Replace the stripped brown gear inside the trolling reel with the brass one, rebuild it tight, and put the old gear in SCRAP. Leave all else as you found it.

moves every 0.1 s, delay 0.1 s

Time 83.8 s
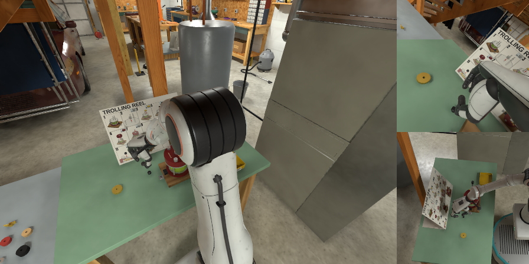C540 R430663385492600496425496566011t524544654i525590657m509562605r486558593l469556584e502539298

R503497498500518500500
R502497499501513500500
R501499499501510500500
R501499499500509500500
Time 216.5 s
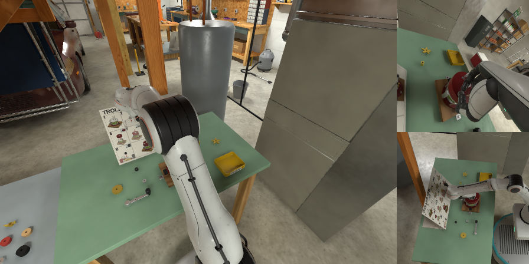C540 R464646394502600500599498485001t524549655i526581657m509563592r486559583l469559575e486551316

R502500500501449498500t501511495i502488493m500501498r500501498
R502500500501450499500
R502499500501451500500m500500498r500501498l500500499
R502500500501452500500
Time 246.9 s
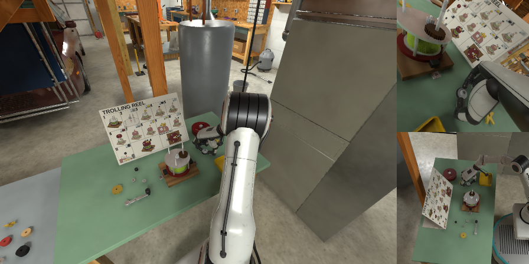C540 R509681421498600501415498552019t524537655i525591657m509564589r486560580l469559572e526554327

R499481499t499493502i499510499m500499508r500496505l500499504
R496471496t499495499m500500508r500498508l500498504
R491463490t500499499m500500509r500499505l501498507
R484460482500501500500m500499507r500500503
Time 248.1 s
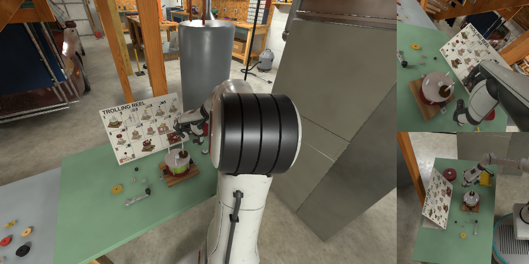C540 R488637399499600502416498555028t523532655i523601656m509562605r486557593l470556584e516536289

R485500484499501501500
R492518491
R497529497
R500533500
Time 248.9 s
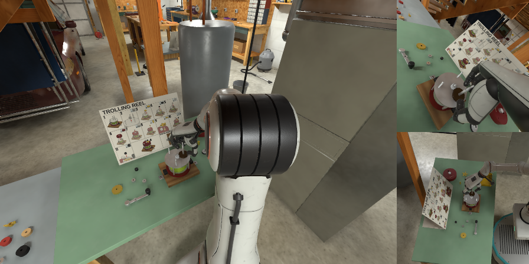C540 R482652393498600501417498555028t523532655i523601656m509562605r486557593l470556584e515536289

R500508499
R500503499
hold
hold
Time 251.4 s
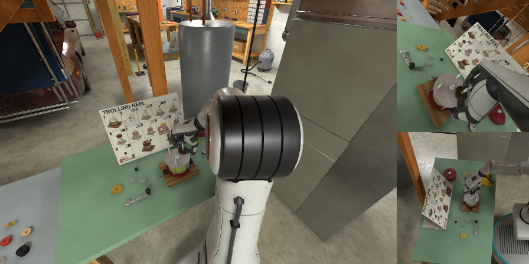C540 R482648393498600502416497555020t524537655i524595657m509563592r485560582l469558574e515535287

R500486500t501513495i502487495m500501498r500501498
R500486500
R500486499
R500486499
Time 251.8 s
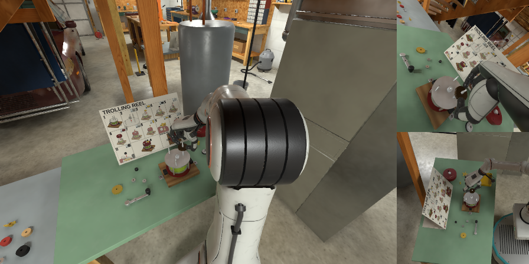C540 R482642393498600502416497555021t523537655i524595657m509564590r486561580l469559573e515535285

R500486499
R500486500
R500483500
R498480499
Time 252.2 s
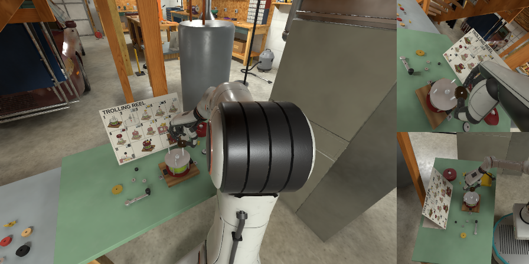C540 R482636393498600502416497555021t523537655i524595657m509564590r486561580l469559573e515535282

R488478498500499500500
R475479496499497499500
R461490494499495499500
R452503493500494500500
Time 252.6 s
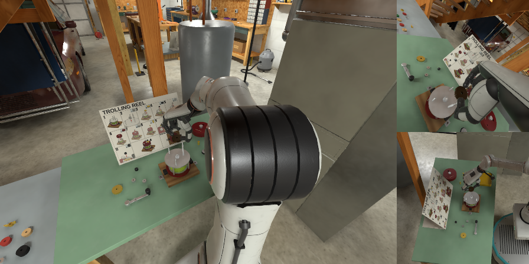C540 R474627393499600501415498552021t523537655i524595657m509564590r486561580l469559573e515534280

R450516493500494501500
R453523493500494501500
R456527493501494501500
R456528493501494502500
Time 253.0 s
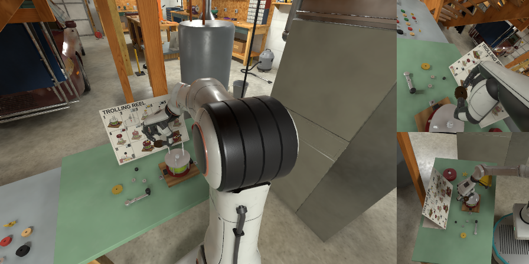C540 R453635390500600500410500544021t523537655i524595657m509564590r486561580l469559573e512535284

R457528493501494502500
R457528494501494502500
R457529494501494502500
R457529493501494501500
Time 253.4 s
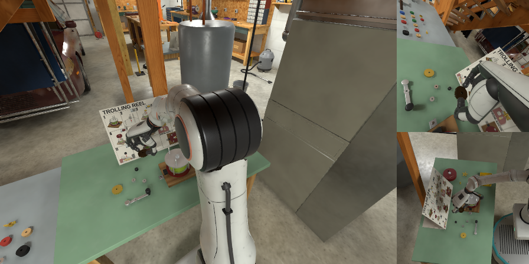C540 R433648387499600500406499535021t523537655i524595657m509564590r486561580l469559573e506537294

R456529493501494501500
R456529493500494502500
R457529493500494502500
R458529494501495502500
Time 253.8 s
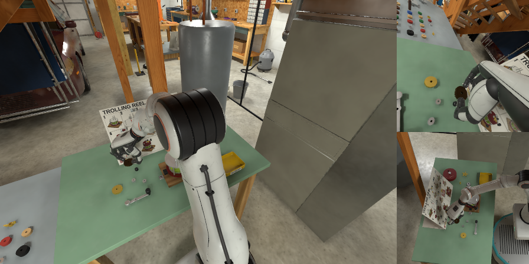C540 R413662384499600500403500526021t523537655i524595657m509564590r486561580l469559573e496542304

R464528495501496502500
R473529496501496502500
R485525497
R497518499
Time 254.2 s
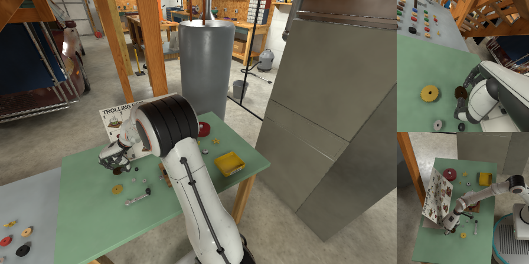C540 R399675382499600500402499519021t523537655i524595657m509564590r486561580l469559573e485550312

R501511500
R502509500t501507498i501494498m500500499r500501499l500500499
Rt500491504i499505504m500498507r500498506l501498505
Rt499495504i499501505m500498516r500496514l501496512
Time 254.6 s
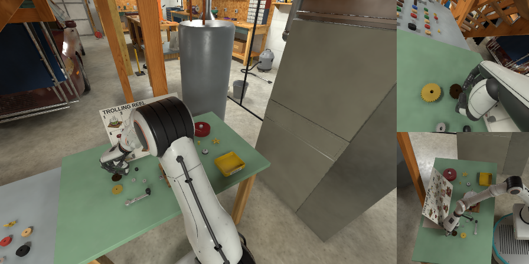C540 R399680382498600500402498520000t525551650i526581652m509564590r486561580l469559573e483552315

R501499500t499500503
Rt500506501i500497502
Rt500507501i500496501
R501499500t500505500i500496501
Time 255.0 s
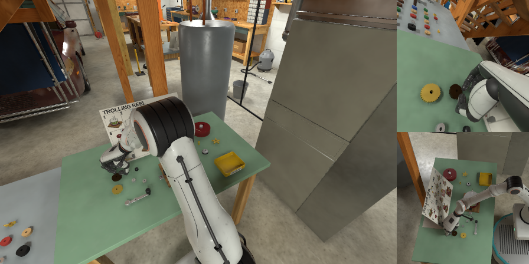C540 R398679382498600501402498520001t524549654i526582656m509562605r486557594l469555584e483552315

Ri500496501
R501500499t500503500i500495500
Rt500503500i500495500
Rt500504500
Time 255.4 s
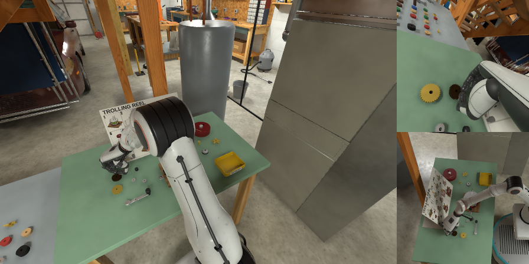C540 R398679382498600501402498520000t524554655i526576657m509562605r486557594l469555585e483552315

R501498499t500496500i499508500
R501493499t500489501i498517500
R501488500t500484500i498521499
R501484499t499483500i498517500
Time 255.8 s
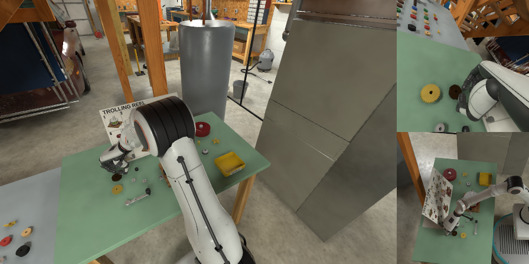C540 R398678382498600501402498520006t524548655i525588656m509562606r486557594l469555585e484552314

R502484497500499500500t499487501
R504486491500498500500
R505489486500497500500t500497499
R506493481500496500500
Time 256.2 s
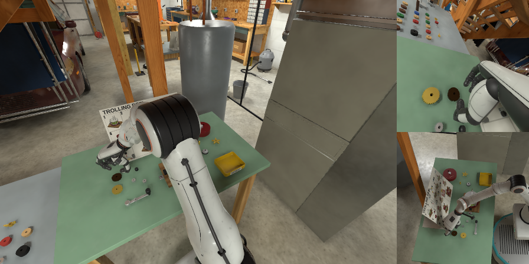C540 R399671379498600501402498518027t523533656i524600656m509562606r486557594l469555585e486549311

R507495478500495500500
R508496477499495500500
R507496478499495500500
R507497477499495500500
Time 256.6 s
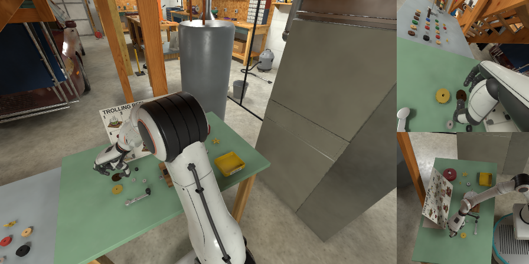C540 R402669370497600501401497511028t523532654i524600656m509562606r486557594l469555585e489545306

R507497478499495500500
R507497480500495500500
R505497485500496499500
R503498492
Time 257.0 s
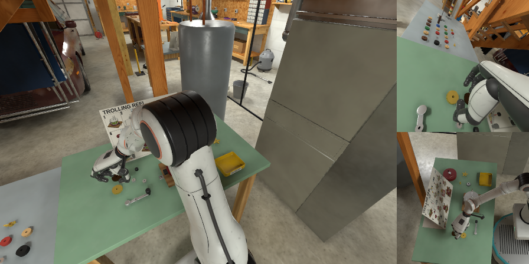C540 R404668361497600501400497503028t523532654i524600656m509562606r486557594l469555585e492542301

hold
hold
hold
hold
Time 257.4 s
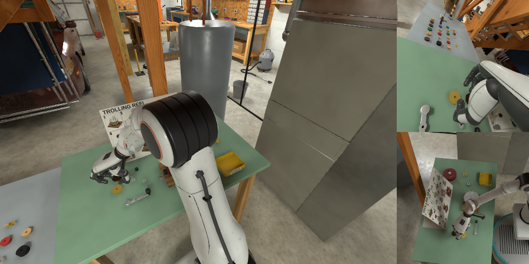C540 R405668360498600501400498502028t523532654i524600656m509562606r486557594l469555585e492542300

hold
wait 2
R502507500
R503516500
R503522500
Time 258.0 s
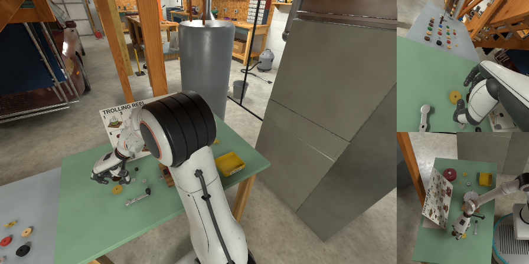C540 R405670360498600500400498502028t523532654i524600656m509562606r486557594l469555585e492542301

R502521500500500501500
R501516499
R501510499t501505500i500497500
R501505499t501508500i500495500
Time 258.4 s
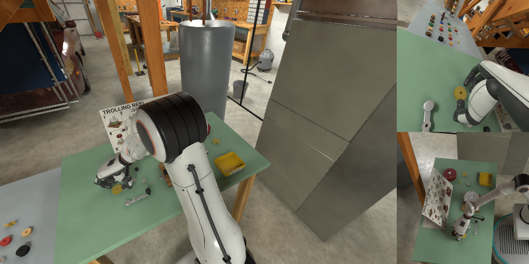C540 R405679360498600500400498502027t523532654i524600656m509562606r486557594l469555585e489545305

Ri501495500
Ri501495500
Rt499500499i500498499
Rt500504498i501494497m500500496r500501497l501501497
Rt501509496i502490495m500499495r500500496l501501496
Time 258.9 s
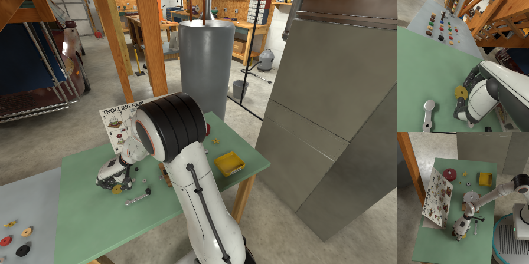C540 R405680360497600500400497502020t524538655i524596657m509562605r486557594l469555584e488545306

Rt501511497i502489496m500500495r500500496
Rt501512496i502488495m500500495r500500496l501501496
Rm500500496r500500496
Ri502488496m500500496r500501496l501501497
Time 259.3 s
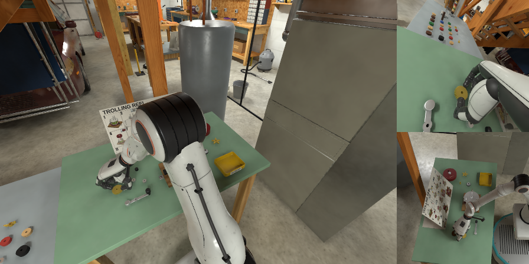C540 R405680360498600500400498502020t524538654i524596656m509562598r486557588l470557579e488545306

Rm500500496r500501496l500501497
Rm500500496r500501496l500501497
R501498500m500500496r500501496l500501497
Ri502488495m500501496r499501497l500501497
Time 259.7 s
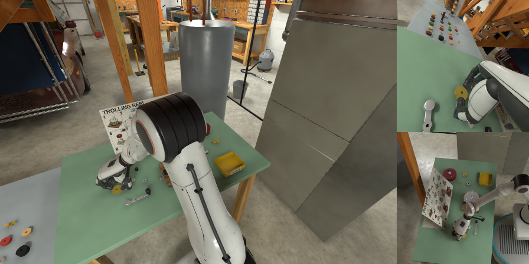C540 R405680360497600500400497502020t524538655i524595657m509562593r486558583l470558575e488545306

R501497499
R501496499m500502498r499502498
R502495500
R507493502500502500500
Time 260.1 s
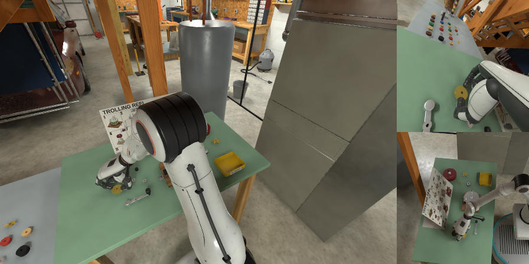C540 R405679360497600500400497502021t524538655i524595657m509564589r485560580l469559573e489545305

R514489505500503500500
R524482510500505500500
R532477514500506500500
R536475514499507500500
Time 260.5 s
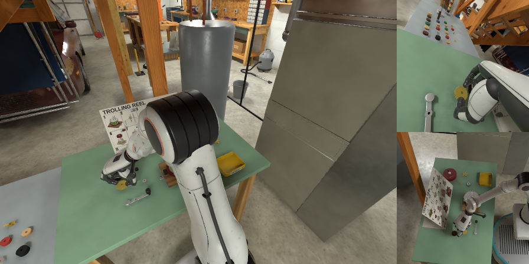C540 R413673363497600501400497508021t524538655i524595657m509564589r485560580l469559573e493542302

R538473515499508499500
R540472516500508499500
R540472517500508499500
R540473517499508499500
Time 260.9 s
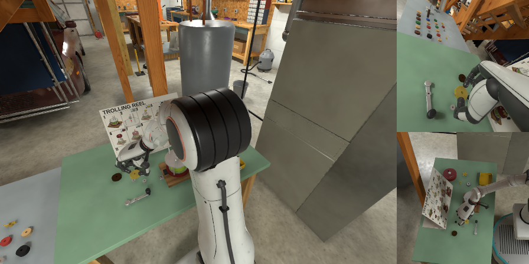C540 R429662370496600501402496520021t524538655i524595657m509564589r485560580l469559573e503538295

R540472517499508499500
R540472516500508498500
R540473516500508498500
R540473516499508499500
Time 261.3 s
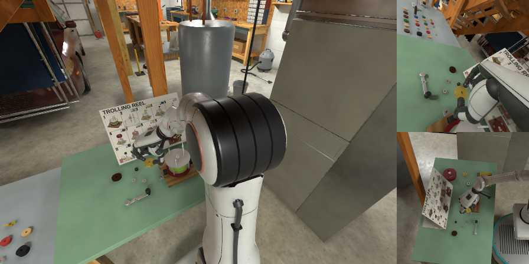C540 R446650378497600501405496532021t524538655i524595657m509564589r485560580l469559573e510535287

R539472517499508499500
R538472517500508498500
R539473516500508498500
R539472517499508499500
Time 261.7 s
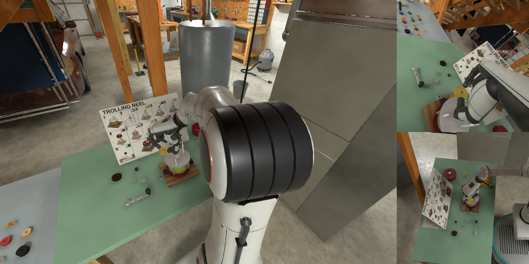C540 R464638385497600502410496544021t524538655i524595657m509564589r485560580l469559573e514534281

R538474516499508499500
R536480515500507499500
R529490512500506499500
R517504507
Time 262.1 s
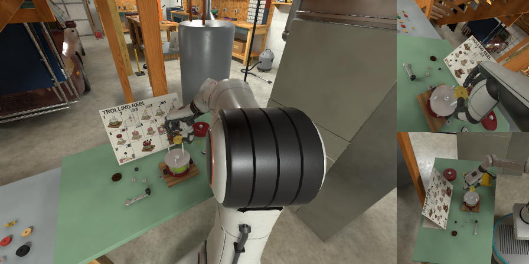C540 R480628392496600502416496554021t524538655i524595657m509564589r485560580l469559573e515534278

R506512503
R500510500
R499503499500500499500
R500499499
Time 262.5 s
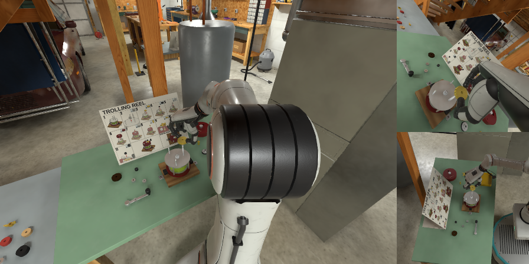C540 R482632393497600501417497555021t524538655i524595657m509564589r485560580l469559573e515534280

hold
hold
R500502500
R499505500
R499507500
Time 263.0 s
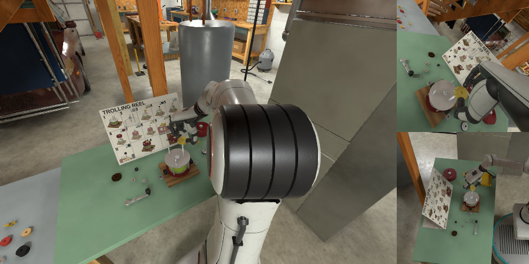C540 R482632393498600501417497555021t524538655i524595657m509564589r485560580l469559573e515534281

R500507500
R501508499
R501508499
R500507500
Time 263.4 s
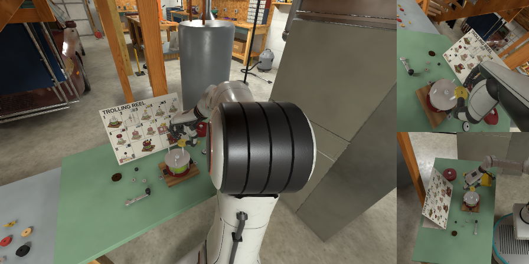C540 R482636393498600501417498555021t524538655i524595657m509564589r485560580l469559573e515535282

R500505500
R500503499
hold
hold
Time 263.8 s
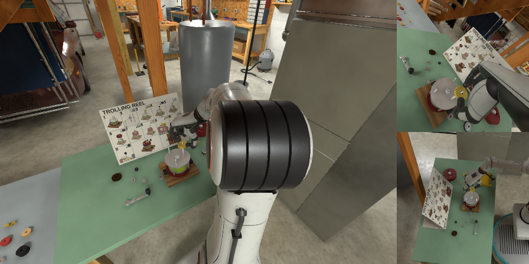C540 R482639393498600501417498555021t524538655i524595657m509564589r485560580l469559573e515535283

hold
R500505499
R500512499
R501519500
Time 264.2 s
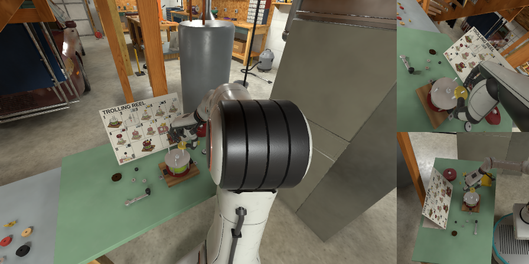C540 R482641393498600501417498555021t524538655i524595657m509564589r485560580l469559573e515535283

R501521500
R500522499
R500520499
R501513499
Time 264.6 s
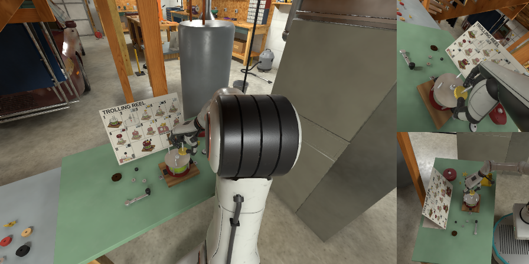C540 R482650393498600501417498555020t524538655i524595657m509564589r485560580l469559573e515535288

R501509499
R500505500
R500504499
R500502499
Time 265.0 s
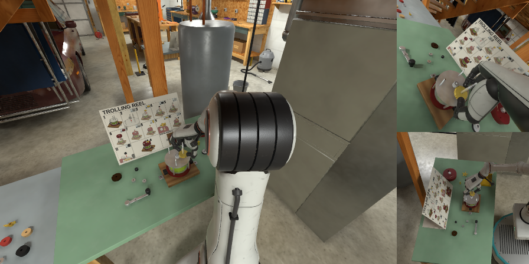C540 R482655393498600501417498555020t524538655i524595657m509564589r485560580l469559573e515536291

hold
hold
Rt501506498i501494498
R500500500t500499500i500499500
Ri500501500
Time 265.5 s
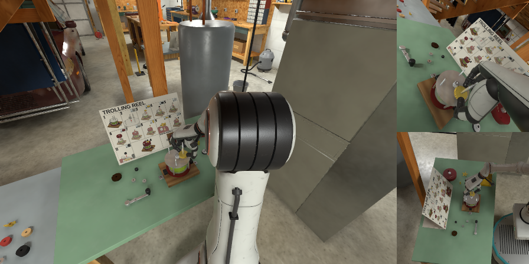C540 R482655393498600501417497555021t525538655i524595657m509564589r485560580l469559573e515536291

Rt499498500i500502500
Rt499497500i499503500
R501499499t499496500i499505500m500499505r500499502l500498503
Rm500498510r500499505l501497504
Rm500497511r501496507l501498507
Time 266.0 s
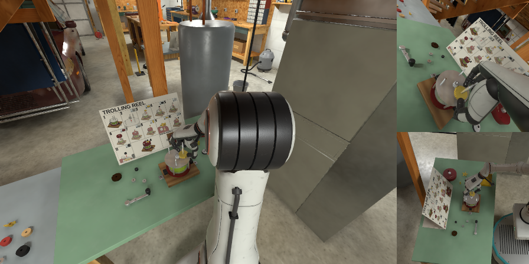C540 R482655393498600501417498555025t524534655i523599657m509564590r485560580l469559573e515536291

Rt500499500m500500508r500498509l501499505
Rm500500506
R500498499t500501500i500499499r500501505l500500502
R500491499r500500503l500500502
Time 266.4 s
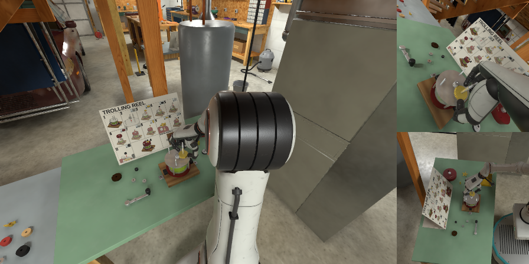C540 R482655393498600501417498555028t524532655i523601657m509562603r486557590l469556580e515536291

R500482499i500499500m500500501r500500502l500500502
R500473500l501500502
R500469500l501500502
R500466500
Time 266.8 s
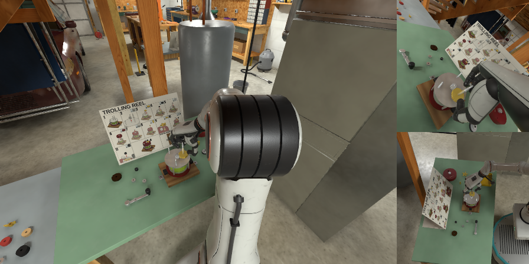C540 R482648393498600502417497555026t523533655i523600656m509562605r486557593l469556583e515535287

R501467500l500499501
R506475505
R512487512
R519509520
